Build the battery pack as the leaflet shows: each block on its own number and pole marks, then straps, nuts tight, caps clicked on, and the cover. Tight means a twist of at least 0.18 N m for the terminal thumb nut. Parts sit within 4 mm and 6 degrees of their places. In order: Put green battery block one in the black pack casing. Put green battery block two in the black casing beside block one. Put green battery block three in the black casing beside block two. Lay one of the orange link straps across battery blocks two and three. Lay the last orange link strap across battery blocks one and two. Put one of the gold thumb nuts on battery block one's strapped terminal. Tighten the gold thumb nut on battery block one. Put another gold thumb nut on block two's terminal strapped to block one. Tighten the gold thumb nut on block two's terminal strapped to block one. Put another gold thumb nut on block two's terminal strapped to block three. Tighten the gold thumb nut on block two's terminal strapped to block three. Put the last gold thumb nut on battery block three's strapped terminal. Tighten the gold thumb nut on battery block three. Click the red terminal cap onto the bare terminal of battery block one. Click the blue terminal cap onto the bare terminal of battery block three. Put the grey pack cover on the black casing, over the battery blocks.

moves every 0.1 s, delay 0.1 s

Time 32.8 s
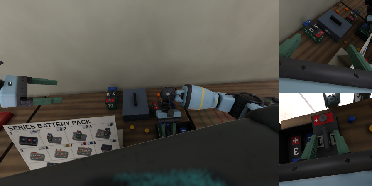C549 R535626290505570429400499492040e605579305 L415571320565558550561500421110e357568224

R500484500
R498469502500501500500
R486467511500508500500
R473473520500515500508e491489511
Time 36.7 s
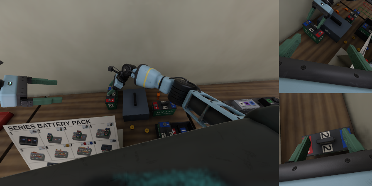C549 R445620366430571496494500600075e543573320 L415571320565558550561500421110e357568224

R499515496
R499513498
R500510500
R500507500
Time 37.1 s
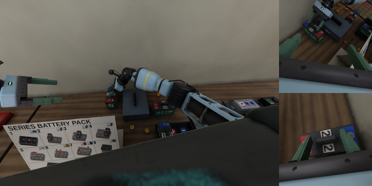C549 R444625365429570496494500600065e542576318 L415571320565558550561500421110e357568224

R500504500
R500502500500500500497
R500500500
R500499500500500499460
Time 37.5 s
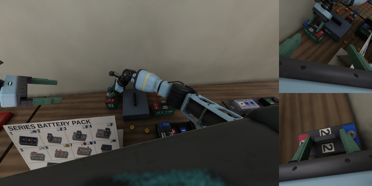C549 R444628365429570496494500600065e541577318 L415571320565558550561500421110e357568225

R500499500500500499460
R500500500500500500460
R500500500500500500490
R500499500500500500490
R500493500500500500490
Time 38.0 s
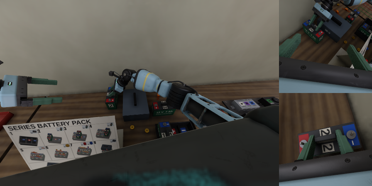C549 R444627365430571495494500600048e541577318 L415571320565558550561500421110e357568224

R500485500
R499472500
R498459500500500502500
R500450500
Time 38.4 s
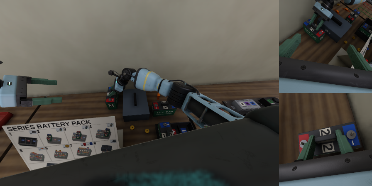C549 R445626364431572495494501600048e543575318 L415571320565558550561500421110e358567224

R502458499
R502473500
hold
R501495500
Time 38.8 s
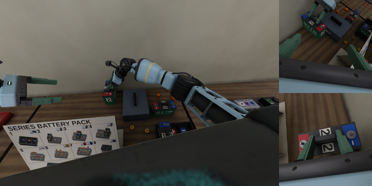C549 R445610364430572495494500600048e545568321 L415571320565557550561500421110e358568224

hold
hold
hold
R501495498500500502500
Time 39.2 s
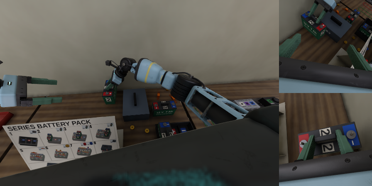C549 R444610364430571495494500600048e545569321 L415571320565557550561500421110e358568224

hold
hold
R502494499
hold
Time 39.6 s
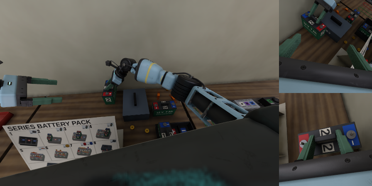C549 R444610364429571495494500600048e546569321 L415571320565558550561500421110e358568224

hold
R506485495500492501500
R510476490501484501500
R512471488501482502500
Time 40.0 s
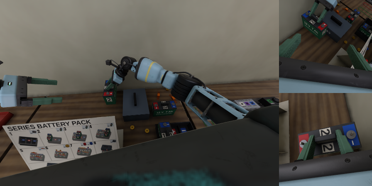C549 R445609363430571492489501599048e546568321 L415571320565558550561500421110e358568224

R514473488501482502500
R516475487500481502500
R516476487501481502500
R518478486501481502500
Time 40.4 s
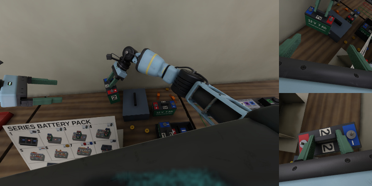C549 R452598358436571471458499591048e545564323 L415571320565558550561500421110e358568224

R519479486500481501500
R521480485500481501500
R521481484501482502500
R523485484500482502500
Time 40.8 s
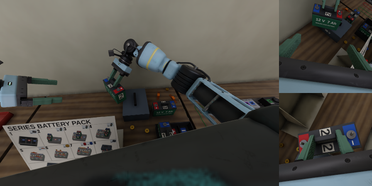C549 R460592351446571454434498575048e545559324 L415571320565558550561500421110e358568224

R524486485500481501500
R524489484500481501500
R524491484500481501500
R525494483499481501500
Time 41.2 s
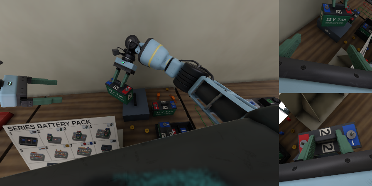C549 R469588345460571442416497553048e547558324 L415571320565558550561500421110e358568224

R525496484500481501500
R525499485500481501500e508497502
R524502486500482501500e509492503
R523504486499482501500e509489503
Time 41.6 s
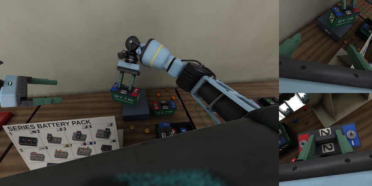C549 R478589339476571434405496530048e550558325 L415571320565558550561500421110e358568224

R523505487500481501500e507487502
R522508488500481500500e504488502
R519508490500483500500e502489502
R511504494499490500500e500493501
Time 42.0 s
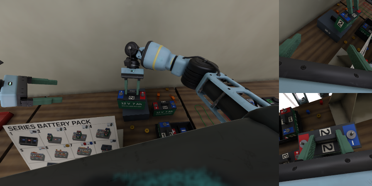C549 R489595332497571430400495499048e553554326 L415571320565558550561500421110e357568224

R504497499499497500500e499495501
Re498497500
hold
hold
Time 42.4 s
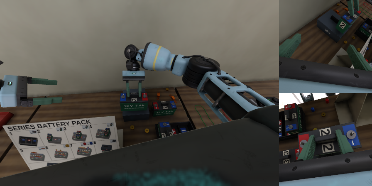C549 R491596331502571430400495493048e554552326 L415571320565558550561500421110e358568224

B499499500
B493495500
R501494500499500500500 B482487500
B471479500
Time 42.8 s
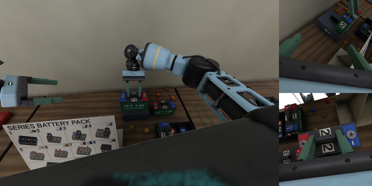C550 R491597331502571430400495493048e554552326 L415572320565558550561499421110e358568224

B465475500
R504493497499500500500 B466475501
B473481501
B486490500
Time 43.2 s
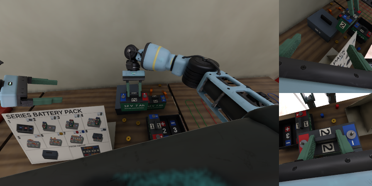C549 R491596331502571430400496493048e551553328 L415571320565558550561500421110e355568227

hold
hold
hold
hold
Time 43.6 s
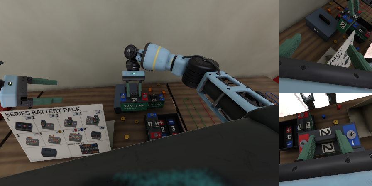C550 R491597331502571429400496493048e554553325 L415572320565558550561500421110e358568223

hold
hold
R499495501
hold
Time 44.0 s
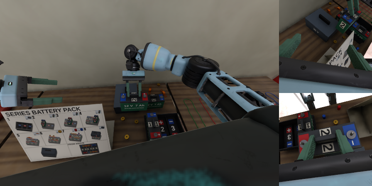C549 R491596331502571429400496493048e553553326 L415571320565558550561500421110e357568224

hold
R500494497
R496489484499498500500e505491500
R493483470499496500500e507487501
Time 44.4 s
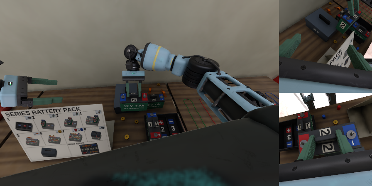C549 R491596331502571430400496493048e553553326 L415571320565558550561500421110e357568224

R495481468499490501500e502488501
R501485473499485501500e495486500
R505487477499482500500e493483499
R507487478500482500500e494480499
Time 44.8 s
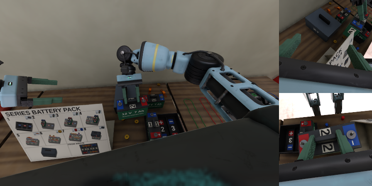C549 R490591317514571431403495476048e554548327 L415571320565558550561500421110e358568224

R509489478499482500500e496480499
R512489479499482500500e498479499
R516489481499482501500e500478499
R519491484499482501500e502478498
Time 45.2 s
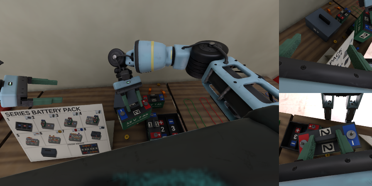C549 R494589308530571436412495453048e552540326 L415571320565558550561500421110e358568224

R521493486499483500500e502478497
R522494488500483500500e502478497
R523495490500483500500e503480497
R524496492499482499500e504486498
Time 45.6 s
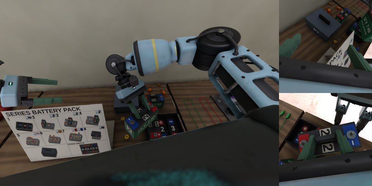C549 R504588301547571448430493429048e553531326 L415571321565558550561500421110e357568224

R525496494499482499500e506491499
R525497496499483500500e508494500
R525497498499483500500e508489498
R525499500499482499500e506486497
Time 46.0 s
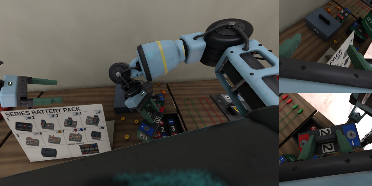C549 R515589298559571462452493413048e556527325 L415571320565558550561500421110e357568224

R525499501499482499500e506488497
R524501503499483499500e509494499
R524501506499483499500e511497499
R523503508499483499500e512501500
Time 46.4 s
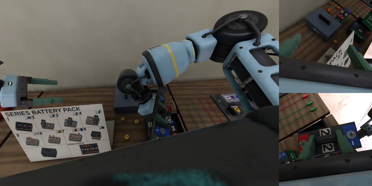C549 R527591299567571479477492403048e560523324 L415571320565558550561500421110e357568224

R521503511499483499500e510499499
R518505513499483499500e506494498
R512504517500487499500e503489497
R505504517500492499500e499493498
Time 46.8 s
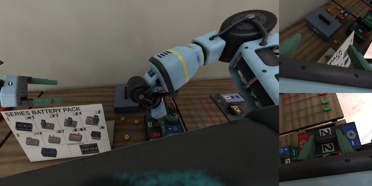C549 R536595304570571495501492400048e565523324 L415571320565558550561500421110e357568224

R501500511e499497499
R499497503e498498499
R498495499499500499500e497498499
Re497497499
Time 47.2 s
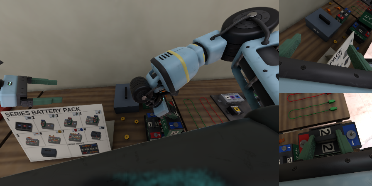C549 R538597309570571500508492401048e566522323 L415571320565558550561500421110e357568224

hold
R498495500501500499500
hold
R498498500
